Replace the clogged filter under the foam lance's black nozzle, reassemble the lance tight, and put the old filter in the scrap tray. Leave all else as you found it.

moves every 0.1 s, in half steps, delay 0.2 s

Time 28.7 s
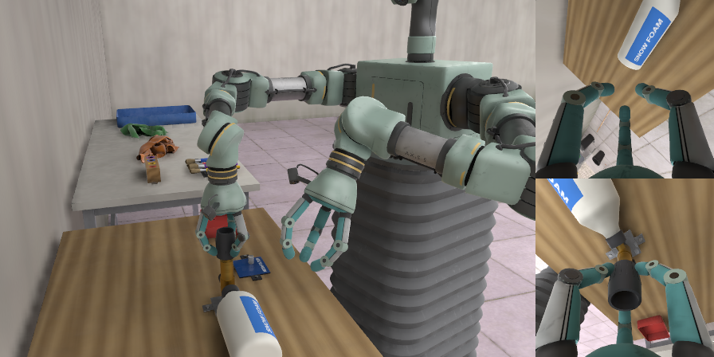C517 R477607477500600500410500543034t500475645i521512646m478513646e479532546 L514587427458586473515536592036t500526647i522487647m478487647e598549407

R502488504500358500500
R500488504500358500500
R500488504500368500500
R500488504500398500500
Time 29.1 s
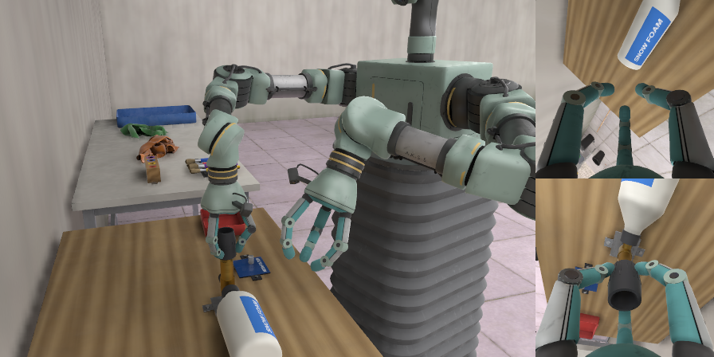C517 R477607477500600500404500473034t500475645i521512646m478513646e479530546 L514587427458586473515536592036t500526647i522487647m478487647e598549407

R500488504500432500500
R500488504500456500500
R500488502500466500500
R500488502500468500500
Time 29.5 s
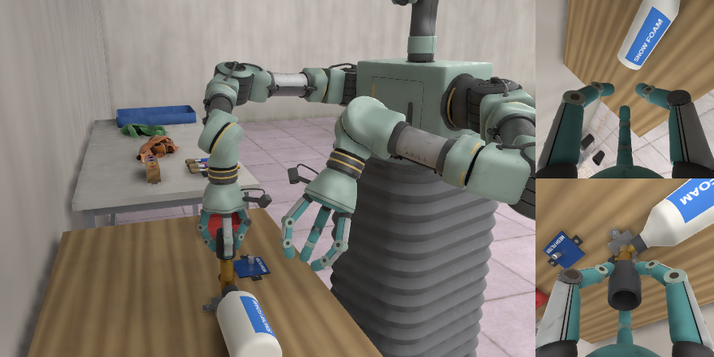C517 R477607477500600500428500430034t500475645i522512646m478513646e480528545 L514587427458586473515536592036t500526647i522487647m478487647e598549407

R500488502500470500500
R500488504498470500500
R504488502500468500500e512470484
R498486504498472500500e525434475
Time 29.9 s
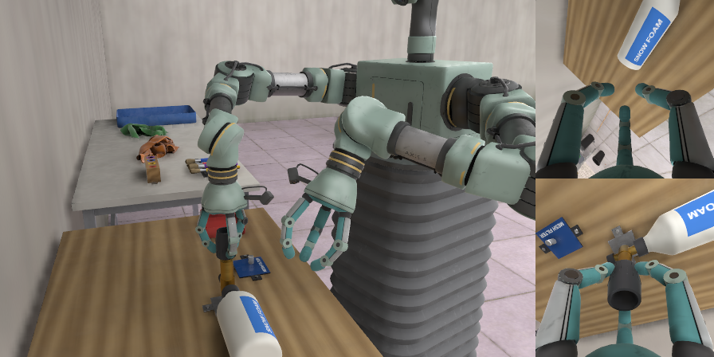C517 R477607477500600500442500418034t500475645i522512646m478513646e480528545 L514587427458586473515536592036t500526647i522487647m478487647e598549407

R496486504e527436469
R496486504498494502500
Rt500533479i458478466m540476467
hold
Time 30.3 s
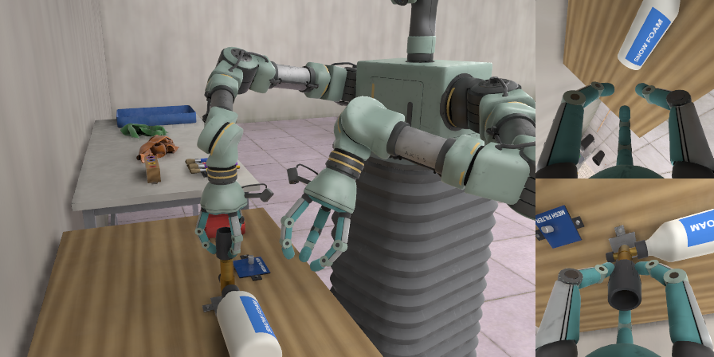C517 R477607477500600500453500412034t500475645i522512646m478513646e483519542 L515587427458586473515536592036t500526647i522487647m478487647e598549407

hold
R502498504500500500500
hold
hold
R500496504
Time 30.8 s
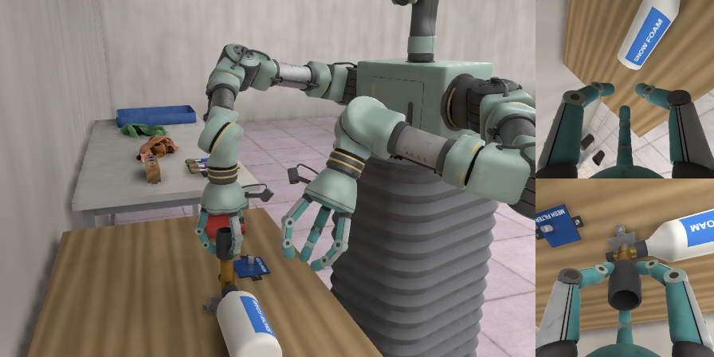C517 R477607477500600500453500412034t500475645i522512646m478513646e483519542 L514587427458586473515536592036t500526647i522487647m478487647e598549407

R502498504500500500500
hold
hold
hold
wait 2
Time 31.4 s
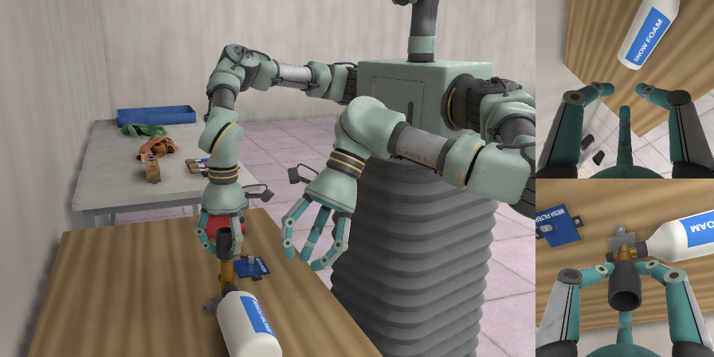C517 R477607477500600499453499412034t500476645i522512646m478513646e483519542 L515587427458586473515536592036t500526647i522487647m478487647e598549407

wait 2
Rt500531481i460479468m538477469
R500492502t500516493i478489489m521487489
R500488502502502500500t500499500i500500501m500500501
R500488502502506500500t500498500i501501500m499501500
R500492502500518500500t500498500i502501500m498501500
R502494504500554500500t500498499i502502499m498501499
R502498504500594500500t500494500i507504500m494504500
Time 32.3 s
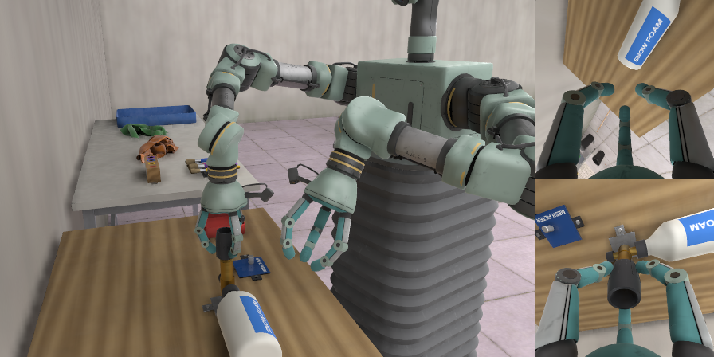C517 R477606477500600500448500414040t500471646i524513646m476514646e484518542 L515587427458586473515536592036t500526647i522487647m478487647e598549407

R502500504500624500500t500492500i506504500
R502502504500636500500t500495501m495503500
R502502504500640500500
R502500504500642500500t500500501i501501500
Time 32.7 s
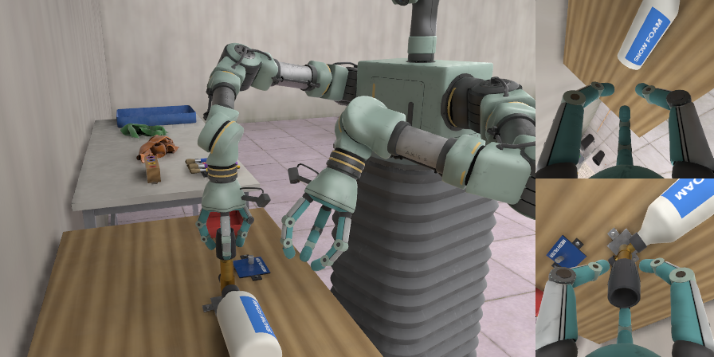C517 R477607477500600500410500457053t500465646i530517646m471517646e484518542 L515587427458586473515536592036t500526647i522487647m478487647e598549407

R502500504500642500500
R500500504500642500500e504502492
R500498502500640502500
R500498502500640502500
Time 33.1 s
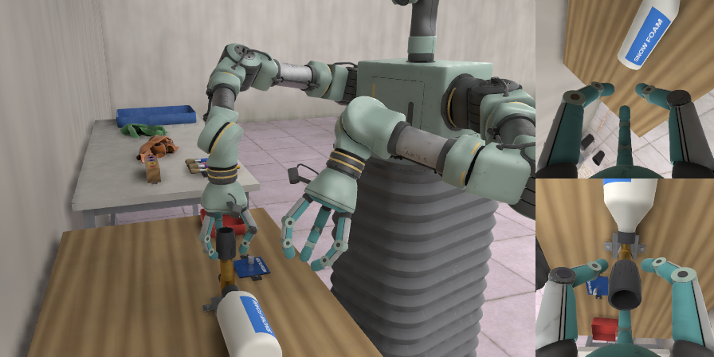C517 R477607477501600500407500537054t500465647i530517646m470518646e484518541 L515587427458586473515536592036t500526647i522487647m478487647e598549407

R502496502500640502500
R502498504500640500500
R502496504498640500500
R502496504498642500500
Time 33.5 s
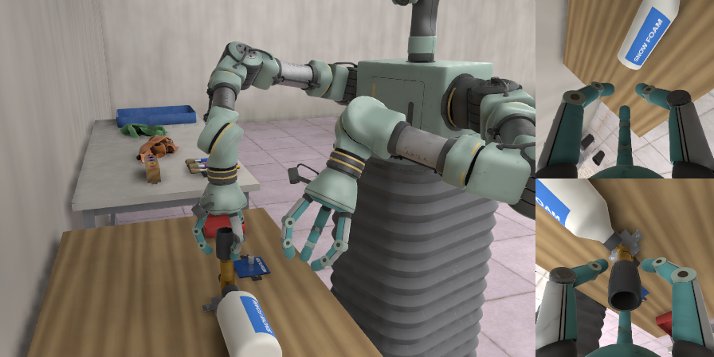C517 R477607477500600501462499593054t500465647i531518646m470518646e485517541 L515587427458586473515536592036t500526647i522487647m478487647e598549407

R502496504500642500500
R502498504500642500500
R502498504500640500500e500508496
R502498504500640500500
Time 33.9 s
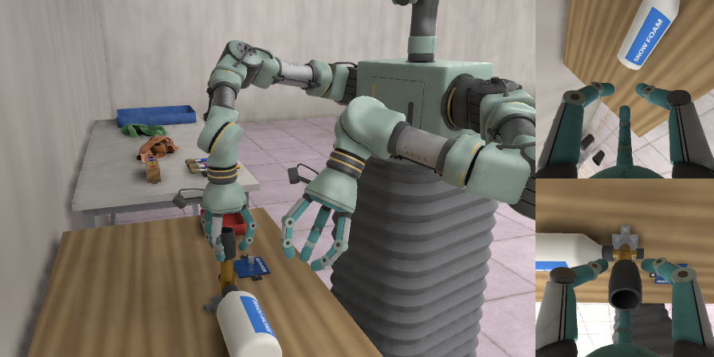C517 R477607477500600500542500591054t500465647i531518646m470518646e485517541 L515587427458586473515536592036t500526647i522487647m478487647e598549407

R502498504500640500500
R502498504500642500500
R500496502500642500500
R500496502500642500500
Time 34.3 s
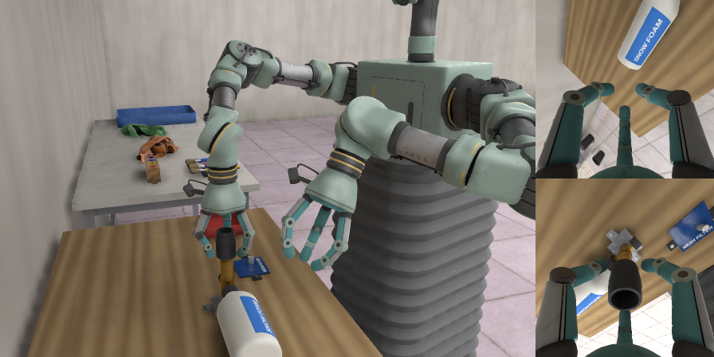C517 R477607477500600500597500523054t500465647i531518646m470518646e485517541 L515587427458586473515536592036t500526647i522487647m478487647e598549407

R502498502500640500500e498514496
R502498504500640500500
R502498504500640500500
R500498504500642500500
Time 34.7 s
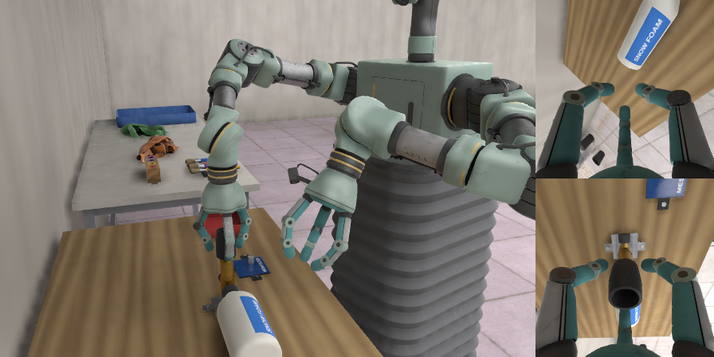C517 R477607477500600500589500454054t500465647i531518646m470518646e485517541 L515586427458586473515536592036t500526647i522487647m478487647e598549407

R502496504500642500500
R502496504500636500500
R502496504500608500500
R502498504500578500500
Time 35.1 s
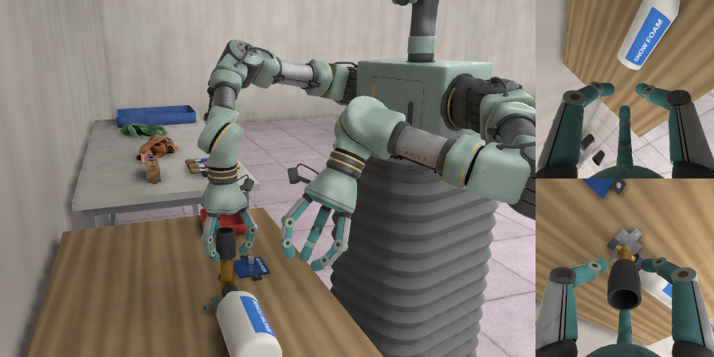C517 R477607477500600500527500404054t500465647i531518646m470518646e485516540 L515587427458586473515536592036t500526647i522487647m478487647e598549407

R500498504500554500500
R500498504500544500500
R504498504500540500500e519484479
R504498504500540500500e545456453
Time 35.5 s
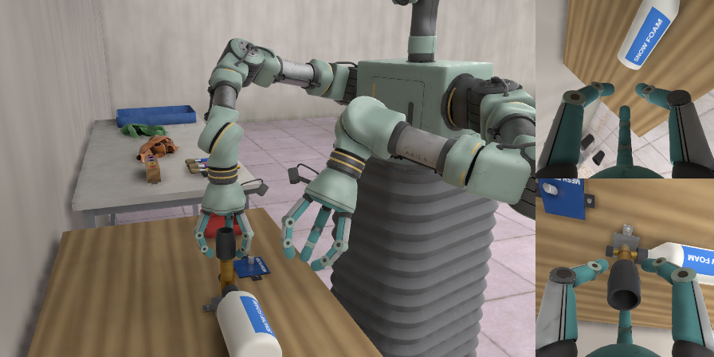C517 R477607477500600500488500401054t500465647i531518646m470518646e485516540 L515587427458586473515536592036t500526647i522487647m478487647e598549407

R502496502500536500500e560444444
R498494502498526500500
R498494502
hold
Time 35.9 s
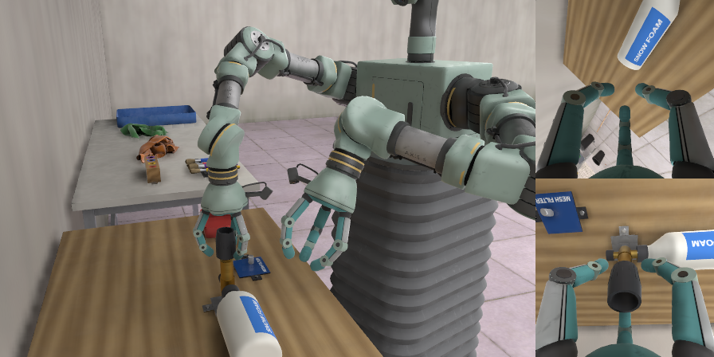C517 R477607477500600500466500406055t500465647i531518646m470518646e493507533 L515586427458586473515536592036t500526647i522487647m478487647e598549407

R500498506500500500500
hold
Rt500502500i499499500m501499500
Rt500505500i496498500m503498500
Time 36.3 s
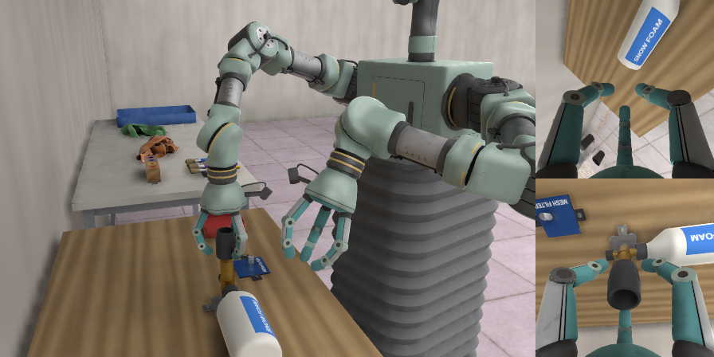C517 R477607477500600500465500406055t500465647i531518646m470518646e493507533 L514587428458586473515536592036t500526647i522487647m478487647e598549407

Rt500505500
Rt500505500i496498500m503498500
Rt500505500i496498500m503498500
Rt500505500i496498500m503498500
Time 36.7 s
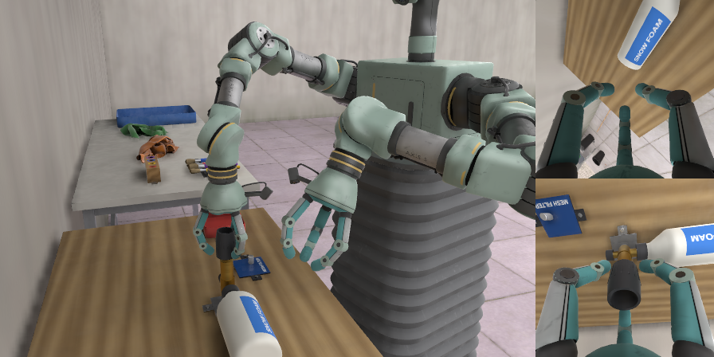C517 R477607477500600500466500406045t500471647i527515646m473516646e493507533 L515587427458586473515536592036t500526647i522487647m478487647e598549407

Rt500501500i496498500m503498500
Rt500499499i496498500m503498500
R500498502t500499500i501500500m503498501
Rt500503499i497498499m502499500
Rt500519493i479488489m520489490
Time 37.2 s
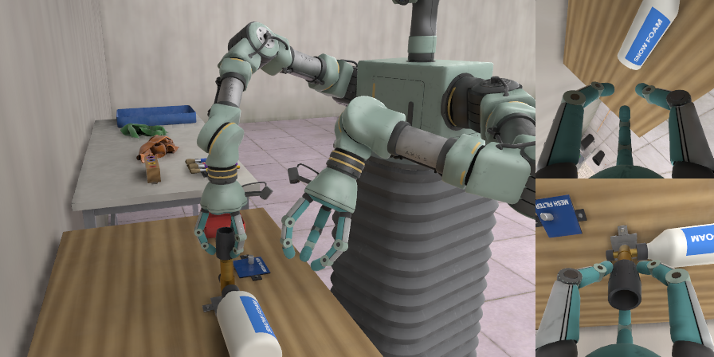C517 R477607477500600500466500406040t500471647i524514647m476514647e493507533 L515587427458586473515536592036t500526647i522487647m478487647e598549407

Rt500531484i464480475m534481476
Rt500529485i466481477m533481478
R502496502500468500500t500526487i469482480m529482481
R502494502500424500500e471534521
R502494502498384500500e453554537
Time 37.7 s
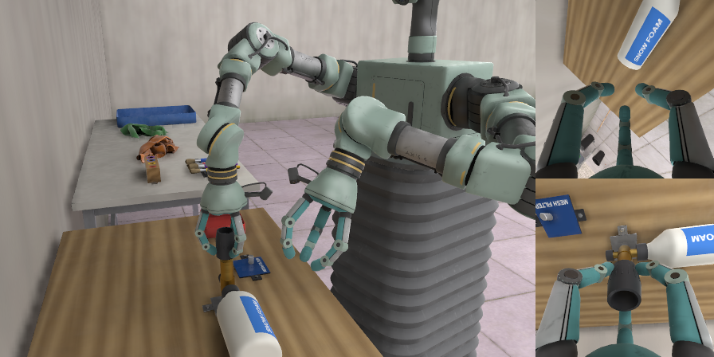C517 R477607477500600500468501405035t500474646i521513645m478513645e493507533 L515587427458586473515536592036t500526647i522487647m478487647e598549407

R500492504498364500500t500527487i470480480m532483480e447564545
R498492504498360500500t500530483i467478475m536482475e463550535
R500490502498358502500t500533481i464476471m540480471e480534515
R500490502498358502500t500535479i461475467m541479468
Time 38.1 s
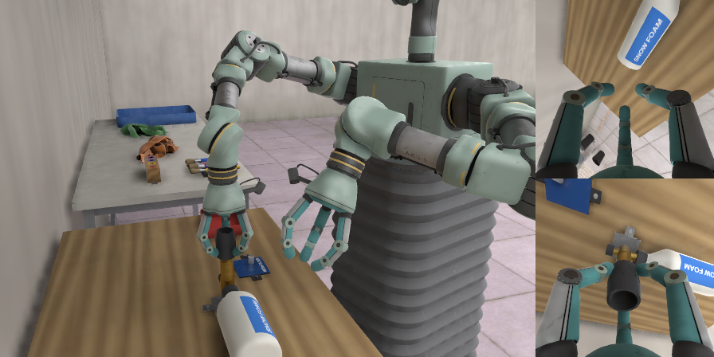C517 R477607477501600500528500404035t500474646i520514646m477512645e486515540 L514587427458586473515536592036t500526647i522487647m478487647e598549407

R500488502498358500500
R500488502500358500500
R500488500500358500500i462474467
R502488500498358500500
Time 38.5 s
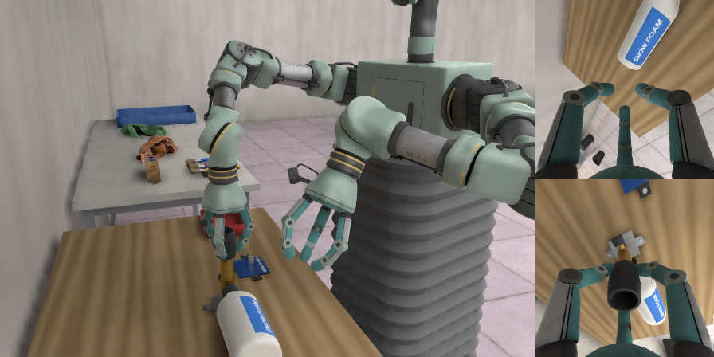C517 R477607477500600500593500464034t500475645i520514645m477512645e484517541 L515587427458586473515536592036t500526647i522487647m478487647e598549407

R502486500498358500500
R502488500498358500500
R502488500498358500500
R502488500498356500500
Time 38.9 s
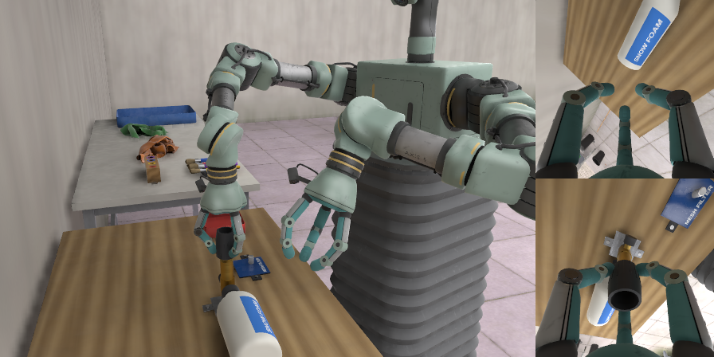C517 R477607477500600500594500534034t500475645i520513645m477512645e484518542 L514587427458586473515536592036t500526647i522487647m478487647e598549407

R502488502498356500500
R502488502500358500500
R504488502500358500500
R504488502500358500500m542479467
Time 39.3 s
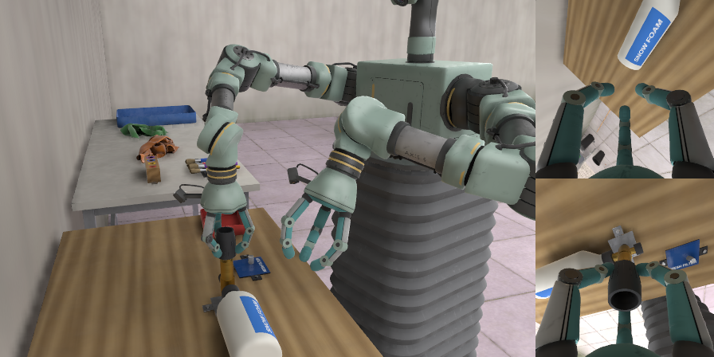C517 R477607477500600500539500592034t500475645i520514645m477513645e483519542 L514587427458586473515536592036t500526647i522487647m478487647e598549407

R504488502498358500500
R504488502498358500500
R502488504500358500500
R502488504500356500500
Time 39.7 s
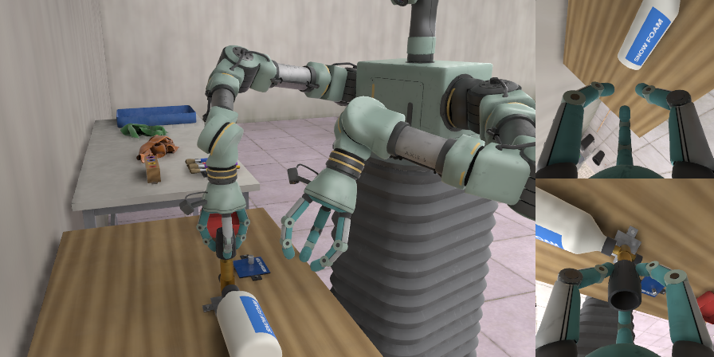C517 R477607477500600500459500591034t500475645i521514645m477513645e483520542 L514587427458586473515536592036t500526647i522487647m478487647e598549407

R502488504500358500500
R502488504500358500500
R502488504500358500500
R502488504500358500500
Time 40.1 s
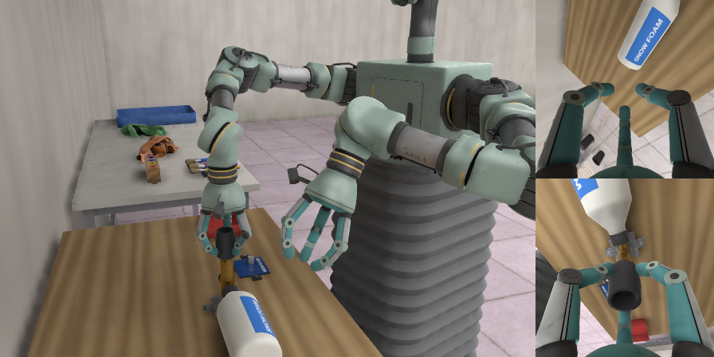C517 R477607477500600500403500523034t500475645i521513645m477513645e483520543 L514587427458586473515536592036t500526647i522487647m478487647e598549407

R502488504500358500500
R500488504500358500500
R498486504500360500500e506492492
R496486504498392502500e508484490
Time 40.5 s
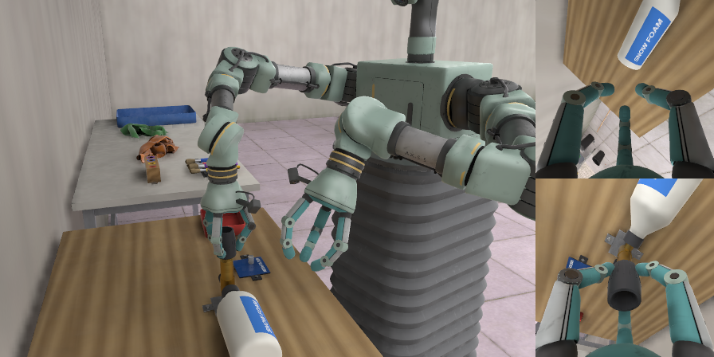C517 R477607477500600500417500444034t500475645i521513645m478513645e483520543 L514587427458586473515536592036t500526647i522487647m478487647e598549407

R496486504498436502500
Ri462474467m541480468
hold
hold
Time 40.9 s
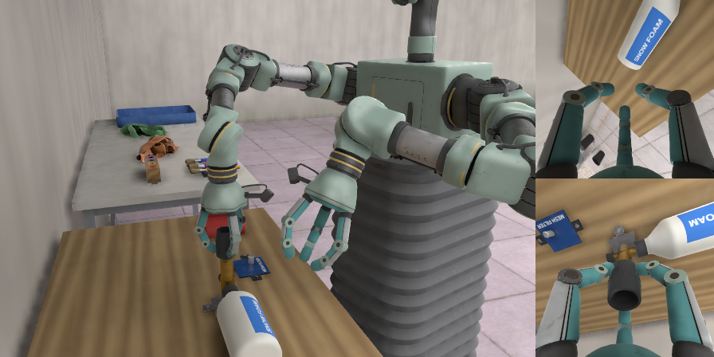C517 R477607477500600500451500413034t500475646i521513646m478513645e483518542 L515587427458586473515536592036t500526647i522487647m478487647e598549407

R502498504500500500500
hold
hold
R502496504
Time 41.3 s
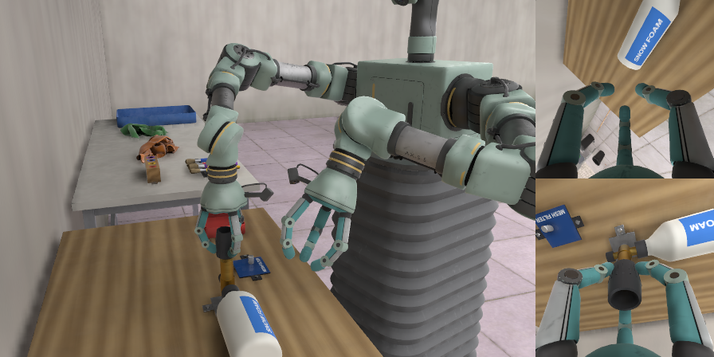C517 R477607477500600500453500412034t500475646i522512646m479513645e483518542 L514586427458586473515536592036t500526647i522487647m478487647e598549407

hold
R502498504
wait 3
R502492502t500522489i473483483m527486484
R502490502t500504498i495497498m505497498
R502490502500506500500t500499500i501500500m499500500
R502492502500516500500t500498500i502501500m499501500
R502494502500554500500t500498500i502501500m498502500
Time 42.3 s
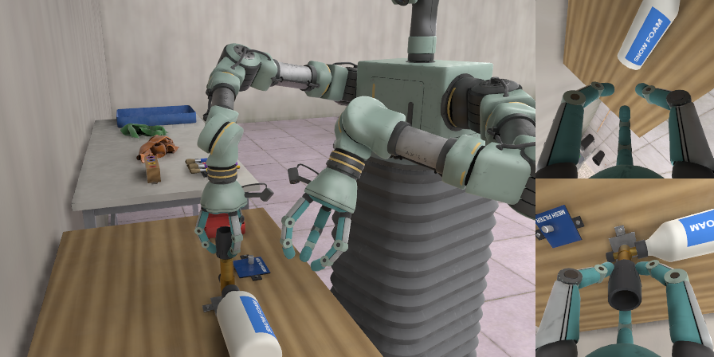C517 R477607477500600500453500412037t500473646i523513646m477514646e483518542 L514587427458586473515536592036t500526647i522487647m478487647e598549407

R502496504500594500500t500495500i506503500m495503500
R500498504500624500500t500493500i506504500m493503500
R500500504500636500500t500495500
R500500504500640500500
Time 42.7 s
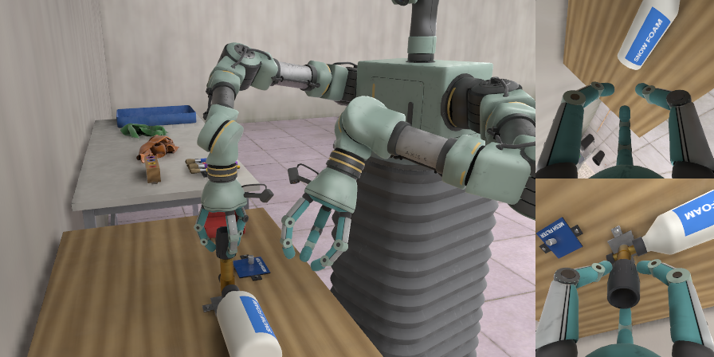C517 R477606477500600500426500433046t500469646i527515646m474516646e484518542 L515586427458586473515536592036t500526647i522487647m478487647e598549407

R502500504500640500500
R502500504500642500500
R502500504500640500500
R502500504500642500500
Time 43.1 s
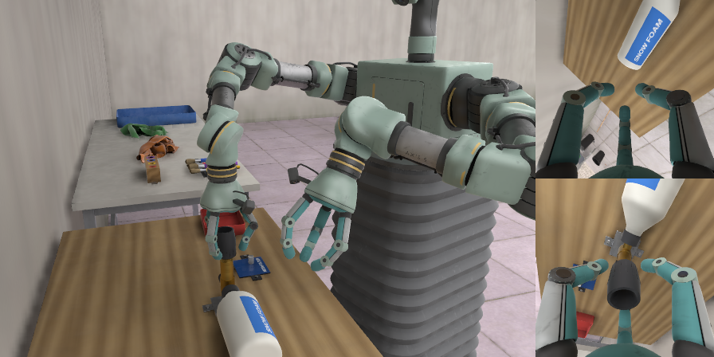C517 R477607477500600500400500506054t500465646i530517646m469518646e484518542 L514587427458586473515536592036t500526647i522487647m478487647e598549407

R502498504500640500500
R502498504500642500500
R502496504500640500500
R500498504500642500500
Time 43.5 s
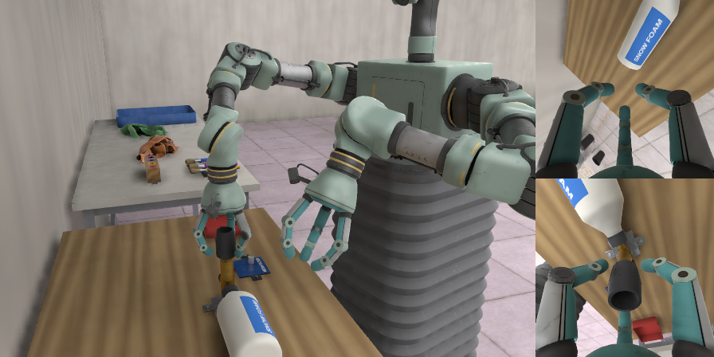C517 R477607477500600500436500577054t500465646i530517646m469518646e484518541 L515587427458586473515536592036t500526647i522487647m478487647e598549407

R500496502500640500500
R500498502500640500500
R502496502500640500500
R502498504500642500500
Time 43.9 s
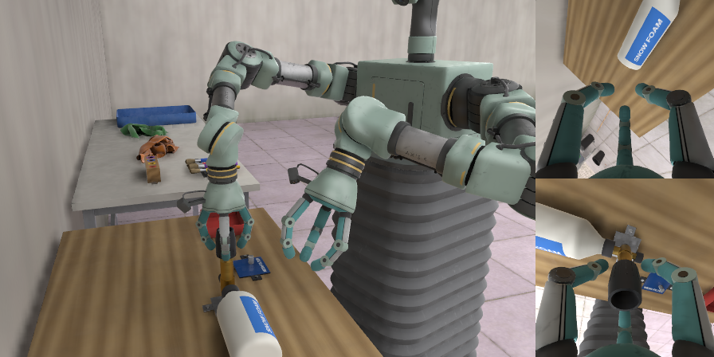C517 R477607477500600500512500599054t500465646i530517646m469518646e484517541 L515587427458586473515536592036t500526647i522487647m478487647e598549407

R502496504500642500500
R502498504500642500500e500508496
R502498504500640500500
R502498504500640500500
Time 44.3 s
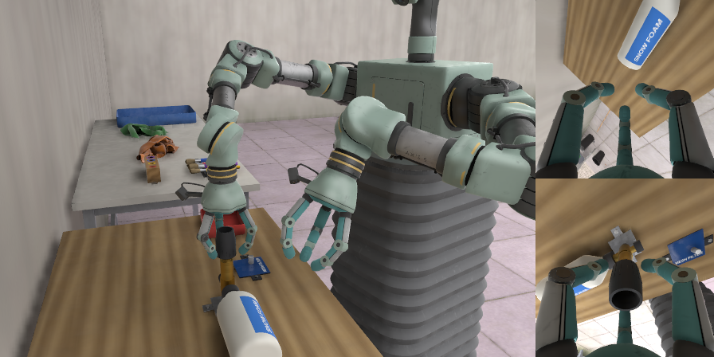C517 R477607477500600500581500559054t500465646i530517646m469518646e485516541 L515587427458586473515536592036t500526647i522487647m478487647e598549407

R502498504500640500500
R502496504500642500500
R502498504500642500500
R502498504500640500500
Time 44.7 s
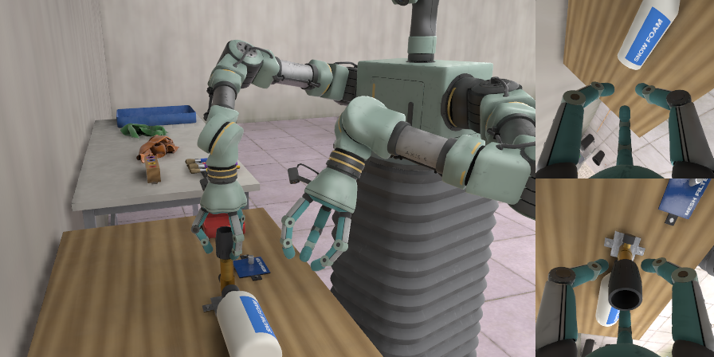C517 R477607477500600500598500482054t500465646i530517646m469518646e485516541 L514587427458586473515536592036t500526647i522487647m478487647e598549407

R502498502500640500500e498514498
R502496502500640500500
R500496504500636500500
R500498504500608500500
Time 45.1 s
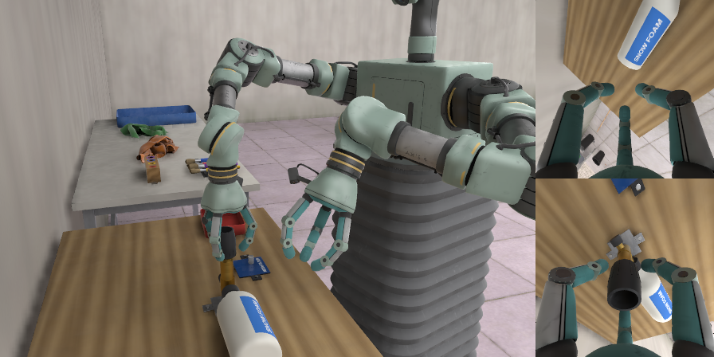C517 R477607477500600500555500416054t500465646i530517646m469518646e485516541 L515587427458586473515536592036t500526647i522487647m478487647e598549407

R500498504500576500500
R502498504500550500500
R502496504500538500500
R502496504500536500500
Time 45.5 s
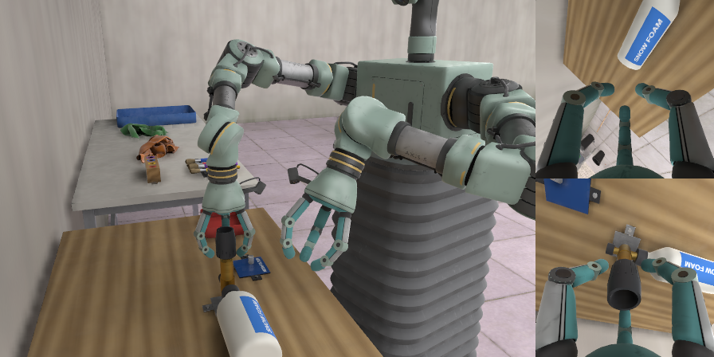C517 R477607477500600500498500400054t500465646i530517646m469518646e485516540 L515587427458586473515536592036t500526647i522487647m478487647e598549407

R506500504500534498500e527472471
R504500504500534500500e551448449
R500496502500532502500e562440446
R498492502498522502500
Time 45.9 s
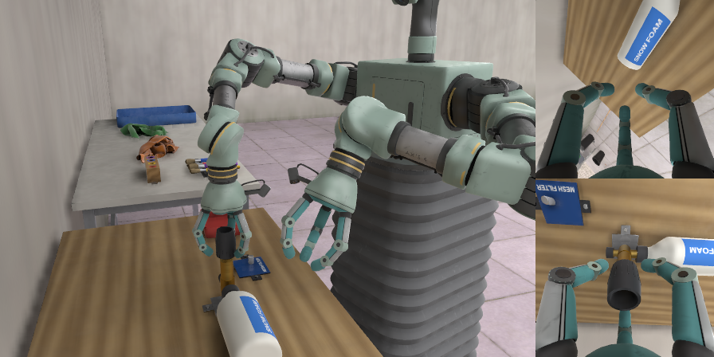C517 R477607477501600501477501403054t500465646i530517646m469518646e488512537 L514586427458586473515536592036t500526647i522487647m478487647e598549407

R498494502498512500500e518490483
hold
hold
hold
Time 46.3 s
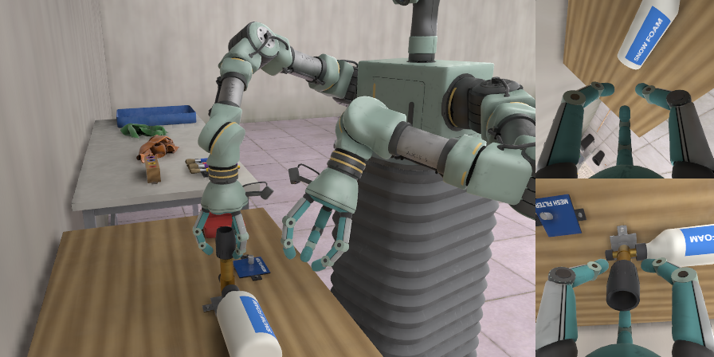C517 R477607477500600500465500406054t500465646i530517646m469518646e494507533 L515587427458586473515536592036t500526647i522487647m478487647e598549407

Ri499500500
Rt500504500i496498500m503498500
hold
Rt500504501m503498501
